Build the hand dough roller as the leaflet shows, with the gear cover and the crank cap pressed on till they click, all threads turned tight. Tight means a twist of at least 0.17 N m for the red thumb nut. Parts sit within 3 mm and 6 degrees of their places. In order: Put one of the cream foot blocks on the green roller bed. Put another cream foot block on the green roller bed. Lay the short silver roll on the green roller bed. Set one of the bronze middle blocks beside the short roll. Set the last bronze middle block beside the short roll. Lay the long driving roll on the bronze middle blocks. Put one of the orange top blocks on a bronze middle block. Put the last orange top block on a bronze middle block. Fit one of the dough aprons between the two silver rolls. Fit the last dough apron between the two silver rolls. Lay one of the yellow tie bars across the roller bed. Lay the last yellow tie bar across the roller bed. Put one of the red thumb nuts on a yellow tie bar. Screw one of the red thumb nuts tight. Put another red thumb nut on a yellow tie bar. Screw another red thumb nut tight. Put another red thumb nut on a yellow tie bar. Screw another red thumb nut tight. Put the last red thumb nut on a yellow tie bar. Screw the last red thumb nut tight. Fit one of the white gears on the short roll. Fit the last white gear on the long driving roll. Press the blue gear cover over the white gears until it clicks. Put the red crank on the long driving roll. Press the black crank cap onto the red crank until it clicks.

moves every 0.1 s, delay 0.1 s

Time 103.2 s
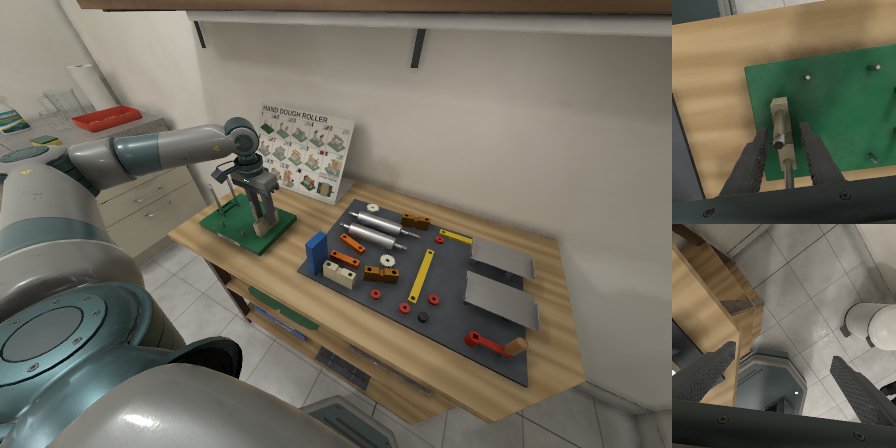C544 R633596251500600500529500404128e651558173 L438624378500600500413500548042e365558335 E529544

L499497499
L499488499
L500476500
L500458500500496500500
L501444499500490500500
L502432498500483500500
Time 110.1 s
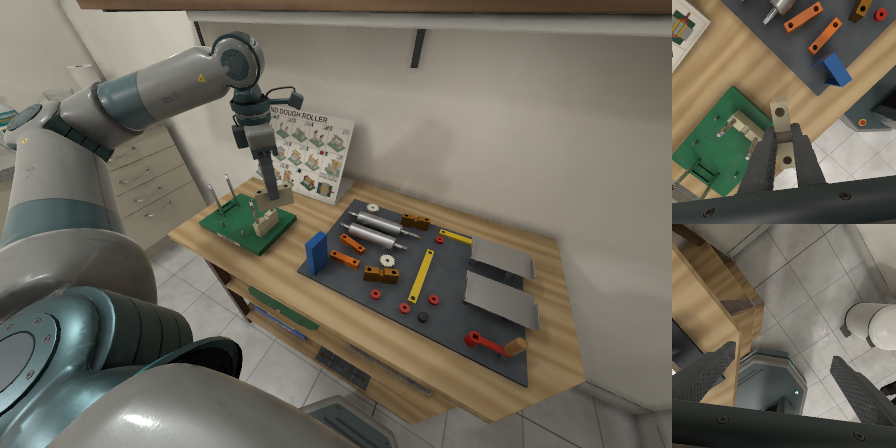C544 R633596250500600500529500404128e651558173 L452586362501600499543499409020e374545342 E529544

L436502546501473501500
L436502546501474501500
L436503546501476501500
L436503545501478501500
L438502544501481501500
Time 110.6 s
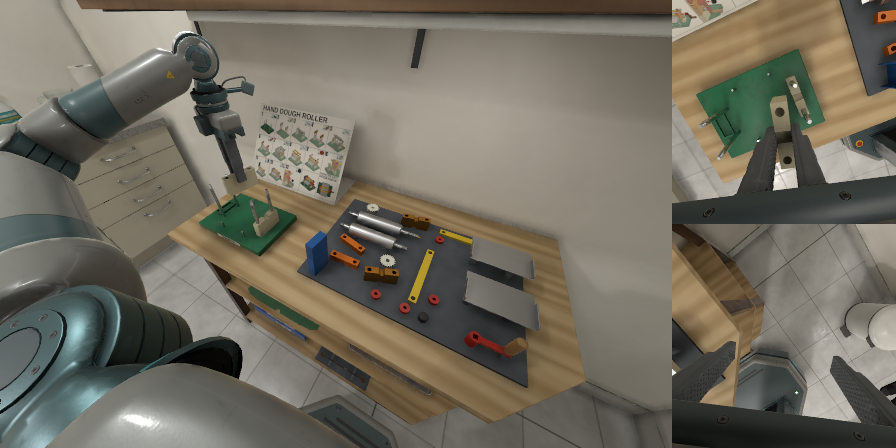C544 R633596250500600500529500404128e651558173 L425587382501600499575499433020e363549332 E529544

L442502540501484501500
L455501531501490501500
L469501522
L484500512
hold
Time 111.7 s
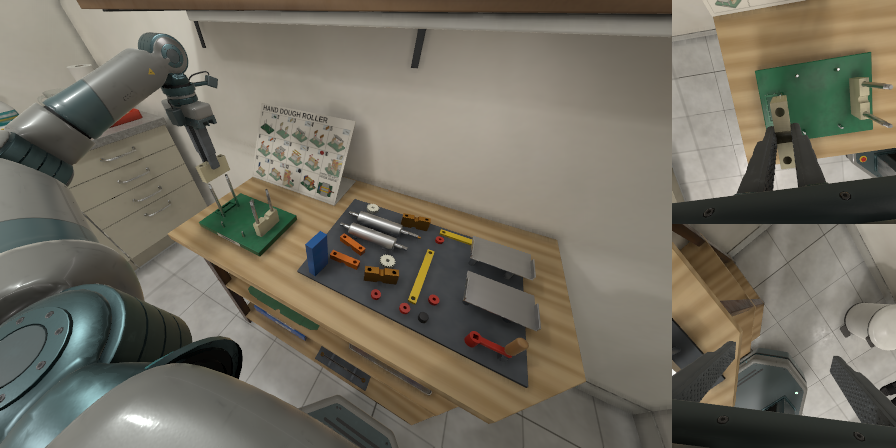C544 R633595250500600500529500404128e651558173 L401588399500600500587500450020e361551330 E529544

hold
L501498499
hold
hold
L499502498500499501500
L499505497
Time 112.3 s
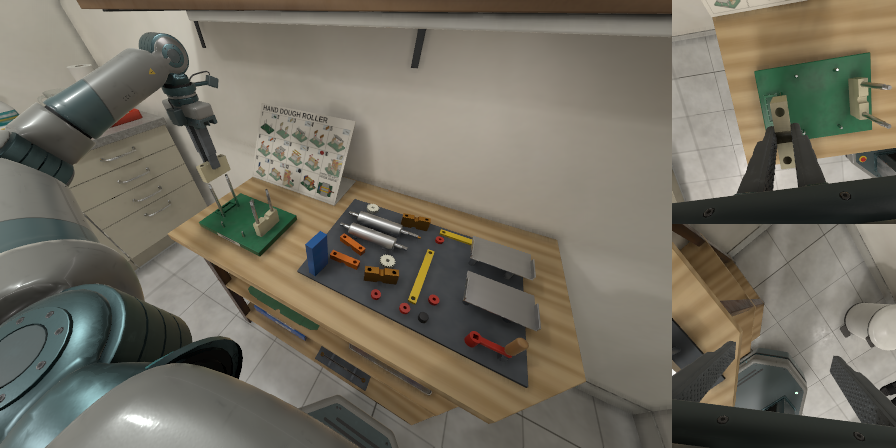C544 R633595250500600500529500404128e651558173 L402588399500600500587500450020e361551330 E529544

L498508497
L499509498
L499510498
L500511498
L500511498
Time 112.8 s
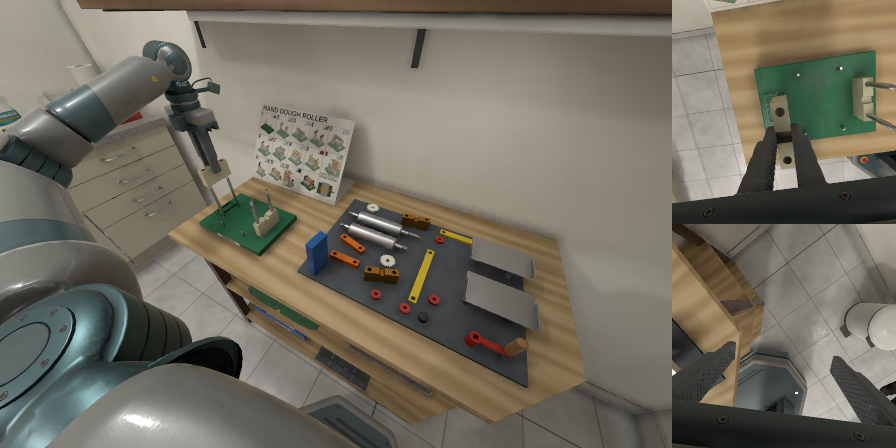C544 R633595250500600500529500404128e651558173 L401592399499600500587500451020e361551329 E529544

L500512499
L500516499
L500523499
L500531499
L500537499
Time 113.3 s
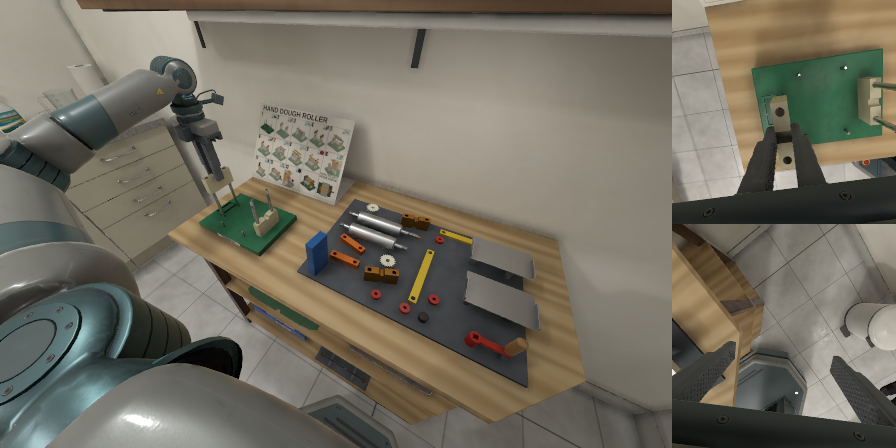C544 R633595250500600500529500404128e651558173 L401600399499600500587500451020e359553328 E529544

L500540499
L500540499
L500536499
L500531499
L500524499
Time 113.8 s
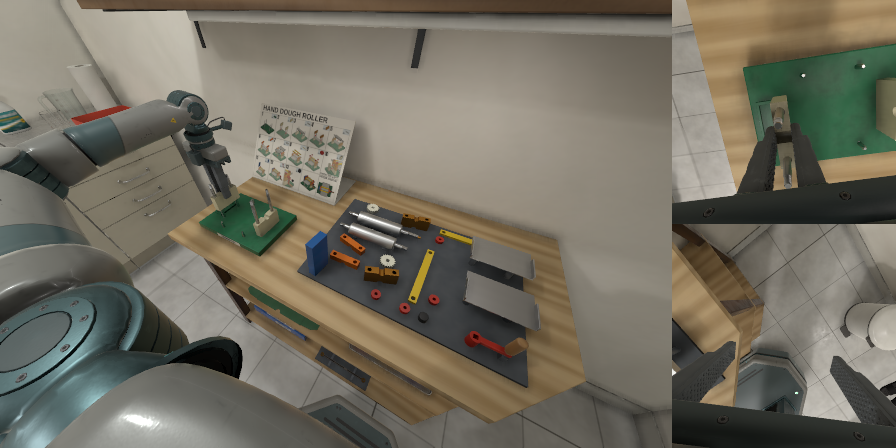C544 R633595251500600500529500404128e651558173 L401617399499600500587500451020e358555326 E529544

L500516499
L500508499
hold
hold
L500499499500500501534
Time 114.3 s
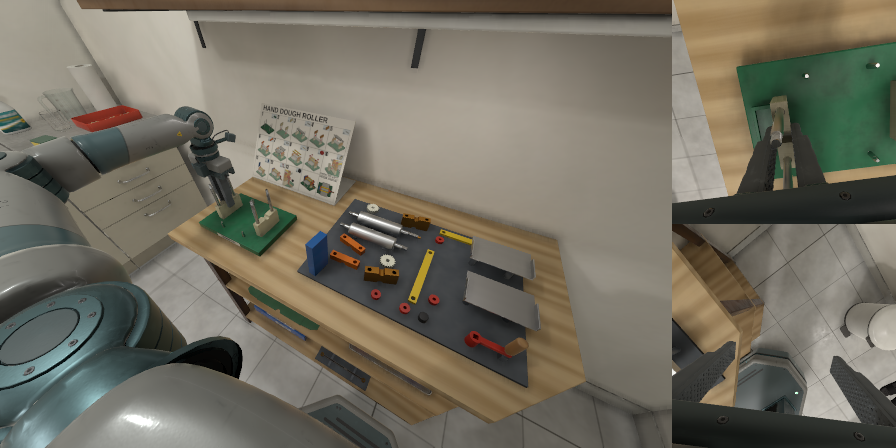C544 R633595251500600500529500404128e651558173 L401624399500600500587500451020e358556326 E529544

hold
L500499499500500500500
hold
L500497499
L500489499
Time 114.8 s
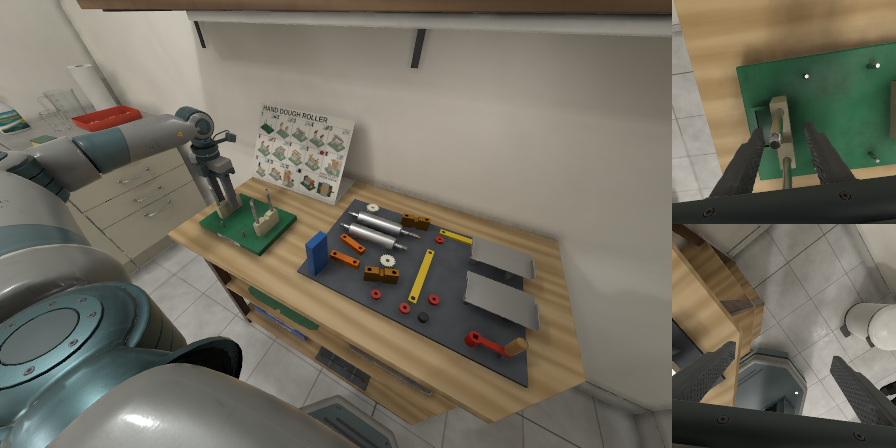C544 R633596251500600500529500404128e651558173 L401624399499600500587501451054e358556326 E529544

L500477499
L501461498500497500500
L504447497500493500500
L515439495500488500500
L529439492500485500500
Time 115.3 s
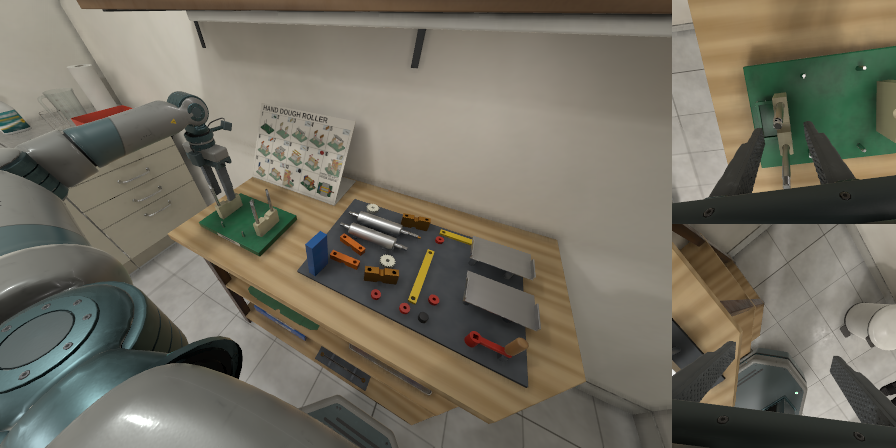C544 R633595250500600500529500404128e651558173 L402613399499600500589500454054e358555326 E529544

L546451488500481500500
L560465484500479501500
L569480482500476500500e527491528
L573490481499474500500e530492530
L573496481499473500500
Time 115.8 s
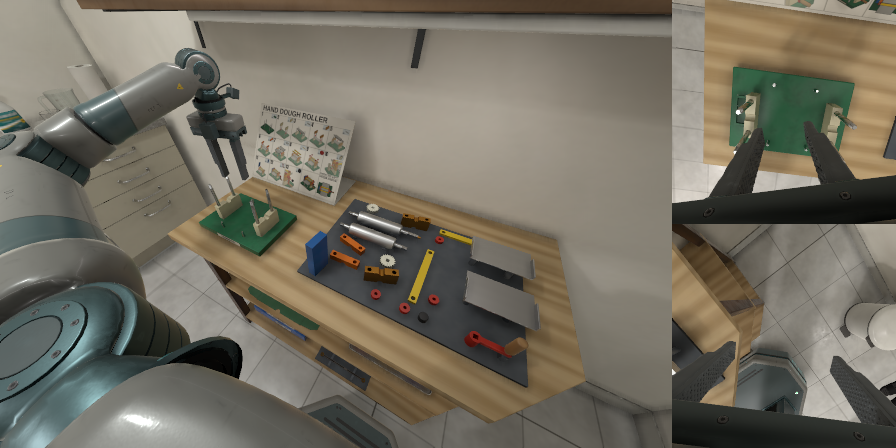C544 R633596251500600500529500404128e651558173 L421594394499600501598501481054e366552335 E529544

L574501480499472500500
L574506480500471499500
L573510480500470499500
L572513480500470499500
L572515481500470499500
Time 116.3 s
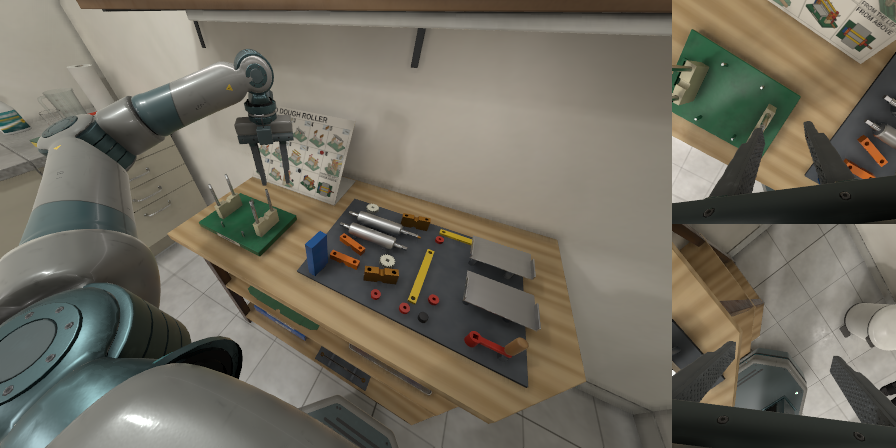C544 R633595250500600500529500404128e651558173 L454595386499600500597501523054e381550348 E529544

L572519481500471499500
L571521481500472499500e552504526
L570523481500473499500e555505524
L569525482500474499500e559507522
L568527482500476499500e559510519
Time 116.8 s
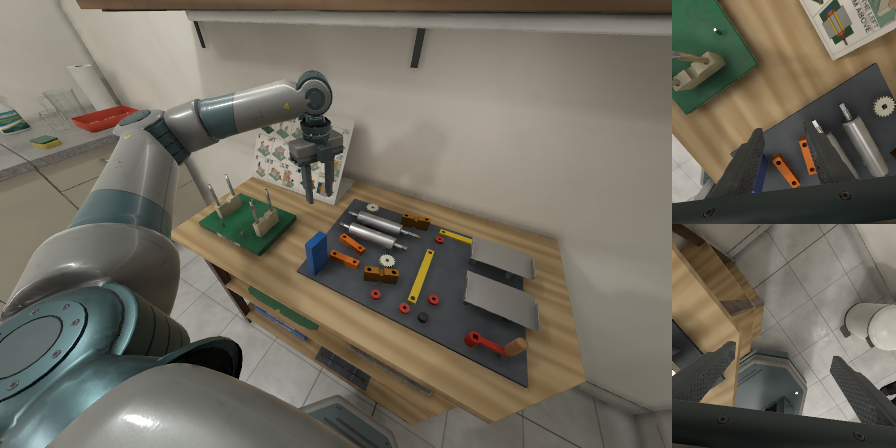C544 R633595250500600500529500404128e650558173 L485603378499600500578501562054e403551361 E529544

L567528483500478499500e560511516
L564528483500481499500
L559526484501484499500
L545520487501489499500
L530513491501493499500
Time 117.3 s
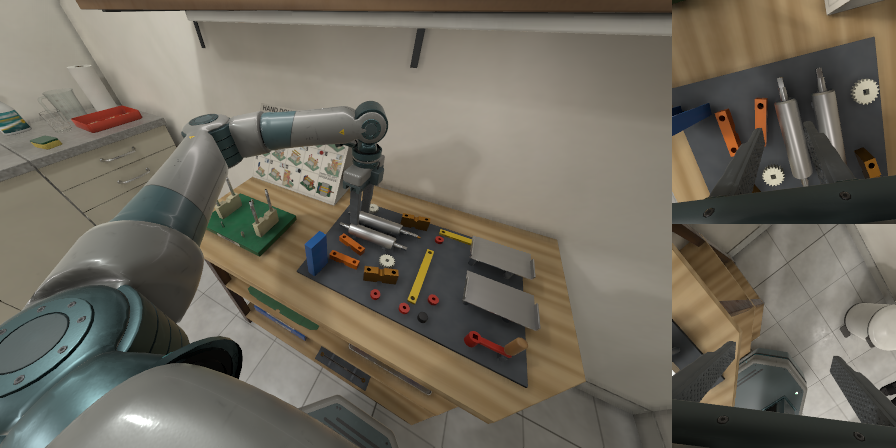C544 R633596250500600500529500404128e650558172 L514616370499600499555501584054e429556367 E529544

L515506495
hold
hold
hold
hold
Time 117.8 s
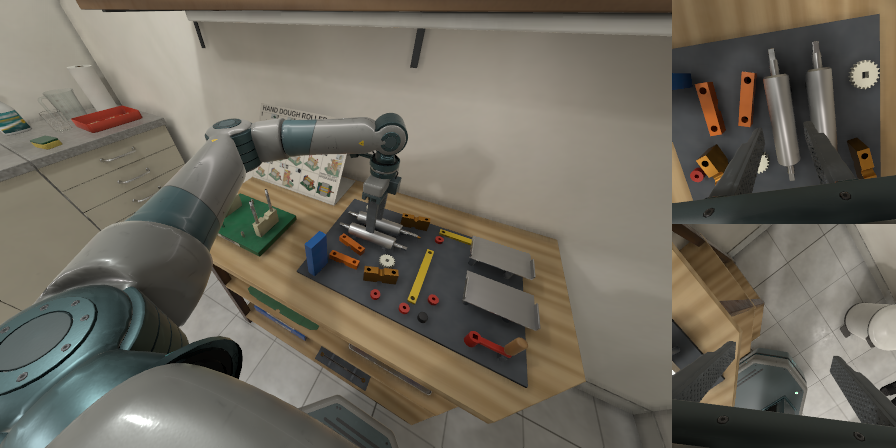C544 R633596250500600500529500404128e650558172 L522619368500600500549500587054e437558368 E529544

hold
L498499500
L497499501
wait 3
L498510499
L498521498500499500500
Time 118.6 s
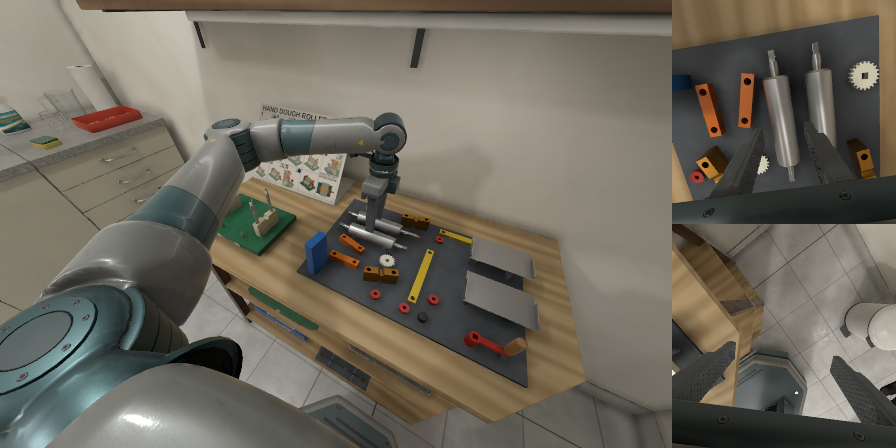C544 R633596250500600500529500404128e650558172 L522619368500600500549500587054e437558368 E529544

L497531498
L498532498
L498529499
L499522499
L499513500
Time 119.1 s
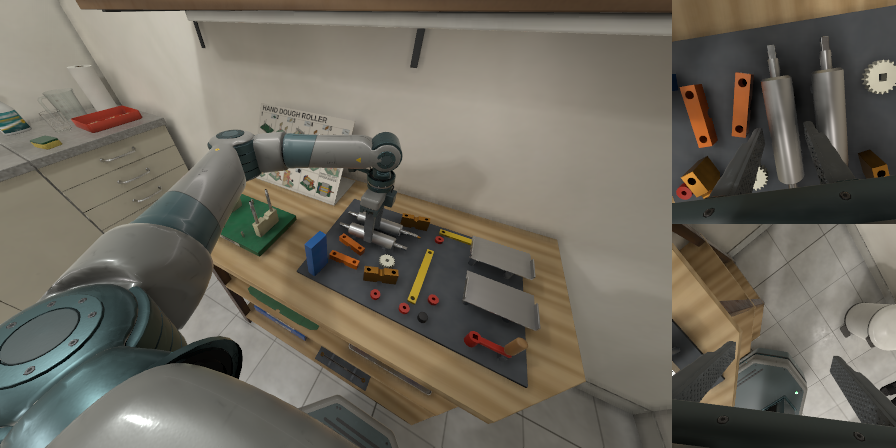C544 R633596250500600500529500404128e650558172 L521631368500600500549500587054e436565368 E529544

hold
hold
hold
L499499499500500500460
L499499499500500500460
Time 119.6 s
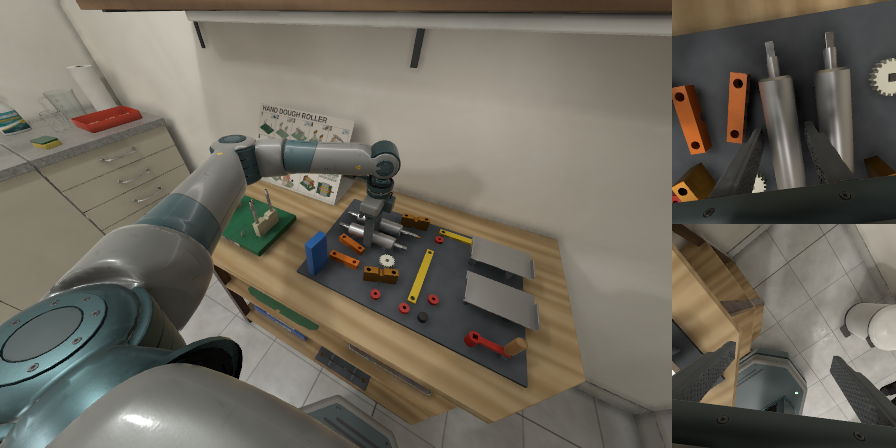C544 R633596250500600500529500404128e650558172 L521634368500600500549500587054e436566367 E529544

L499499499500500500460
L499499499500500500490
L499498499500500500490
L499488499500500500490
L498474499
L495452500
L489435500
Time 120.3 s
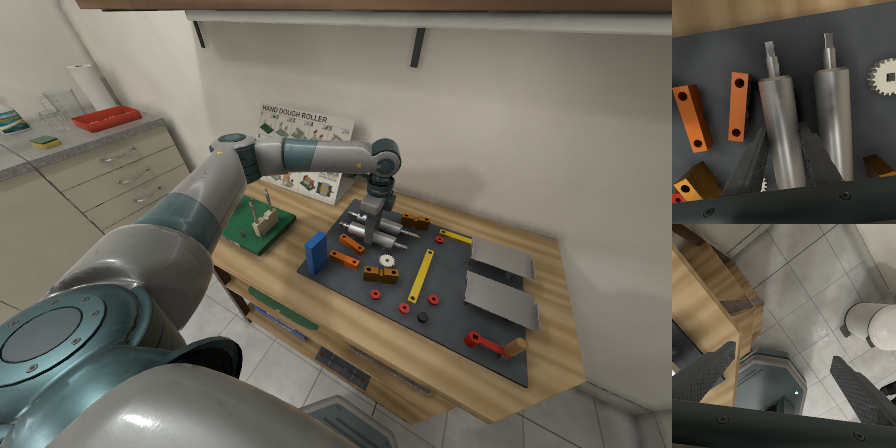C544 R633596250500600500529500404128e650558172 L521631367500600500549500587040e436565367 E529544

L476428502499500500500e482461499
L462432502
L444446504
L432460505499500500500
L423471507
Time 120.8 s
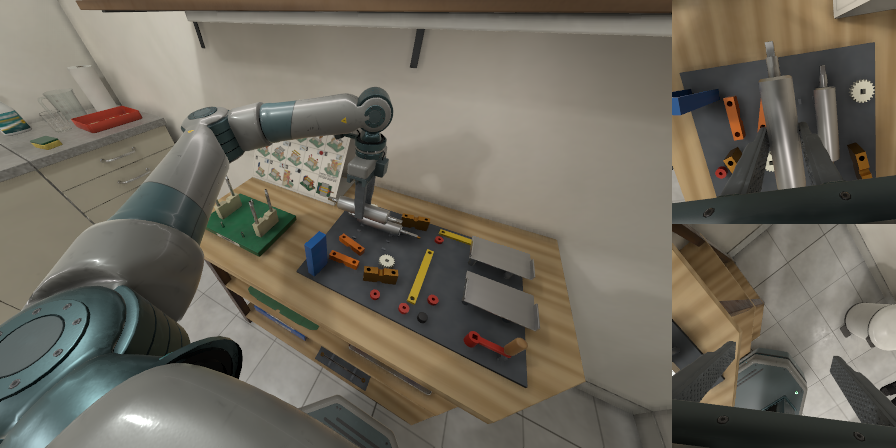C544 R633596250500600500529500404128e650558172 L510605368500600499549501587040e426551367 E529544

L421478508499500501500
L420481511499500501500
L420484513
L420484516
L420485517
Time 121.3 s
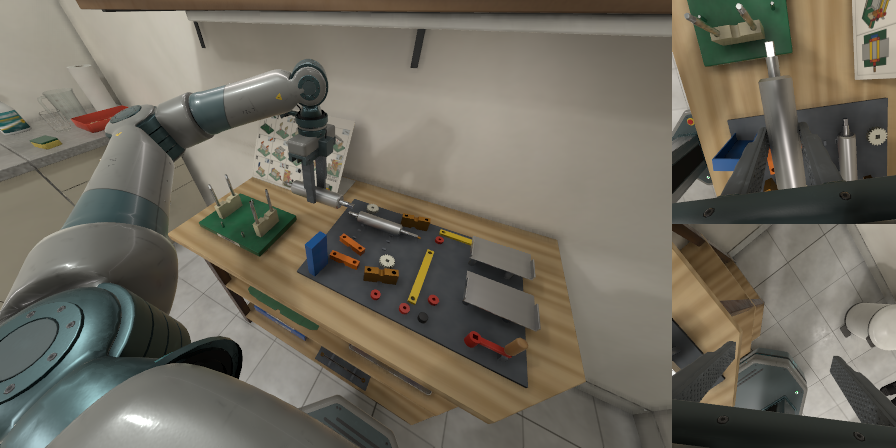C544 R633596250500600500529500404128e650558172 L477596373499600498549502587040e397549357 E529544

L421485519e450498467
L422486520
L422488521
L423493521
L430507519
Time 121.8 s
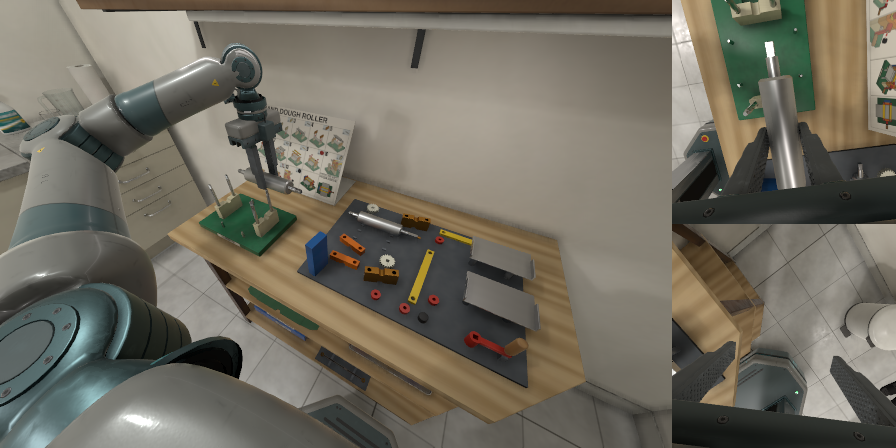C544 R633596250500600500529500404128e651558172 L443591381499600497549503587040e374550343 E529544

L441523516
L459543510
L475553506
L489549502
L495535500
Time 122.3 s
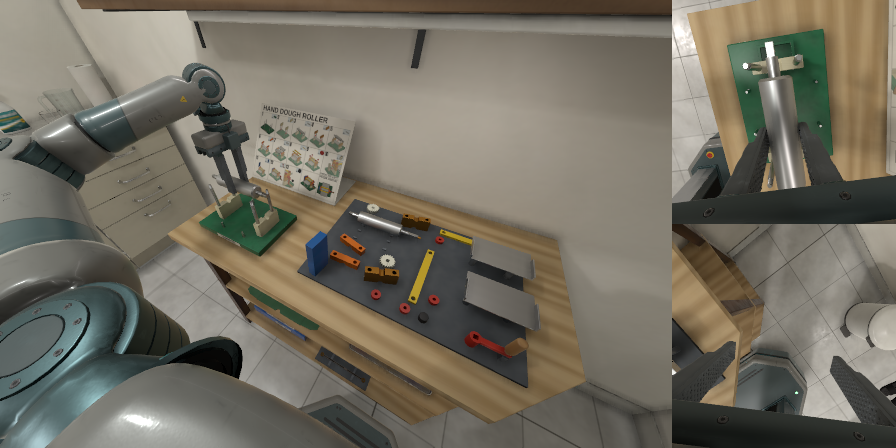C544 R633596250500600500529500404128e651558172 L421603388499600497549503587040e362554331 E529544

L499517499
L500505499
hold
hold
hold
hold
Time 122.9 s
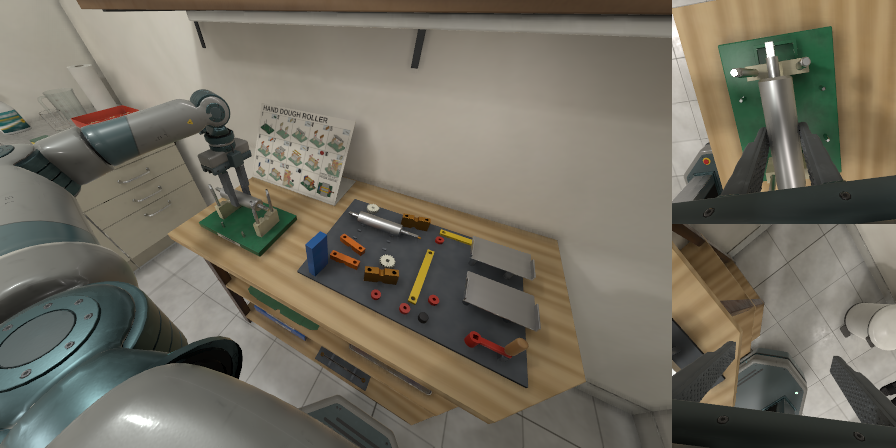C544 R633596250500600500529500404128e651558172 L419613389499600498549503587040e361555330 E529544

L501497498
hold
L502497498
hold
hold
hold
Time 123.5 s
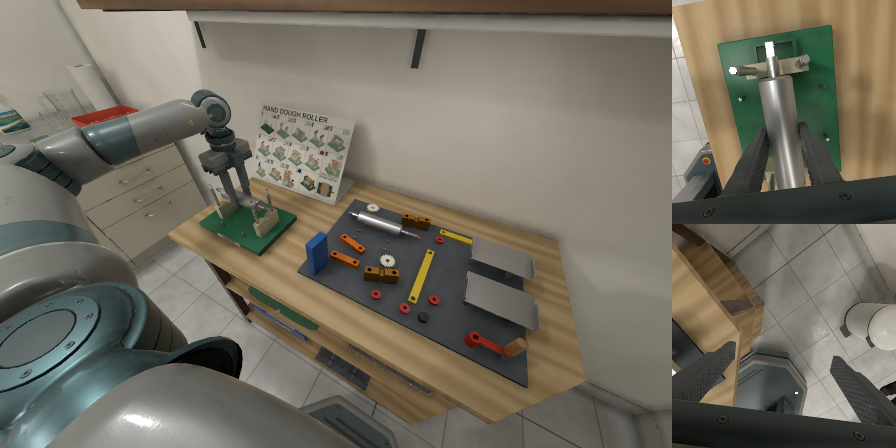C544 R633596250500600500529500404128e651558172 L420613388499600498549503587040e361555330 E529544

L500500499
L500504499
L500508499
L500509499
L500509498
L500509499
